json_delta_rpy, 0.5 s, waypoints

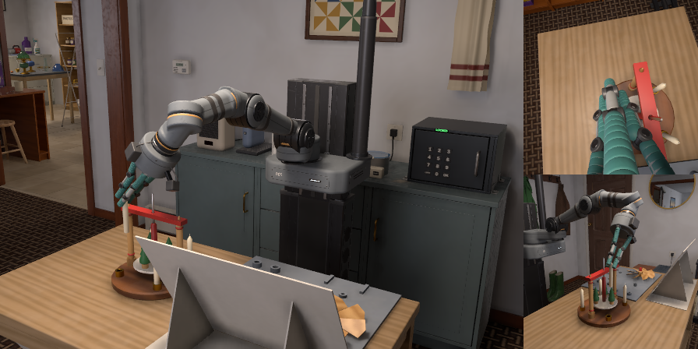R 719 -167 242, 3 -66 -75, -84 -43 34, 16. Base. Camera 1651 778 675, -83 -48 -27, -51 86 2

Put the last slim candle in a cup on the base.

{"arm": {"position": {"x": 6.1, "y": -29.6, "z": -92.3}, "rotation": {"roll": -0.1, "pitch": -0.5, "yaw": -1.4}, "grip": 0.05}}
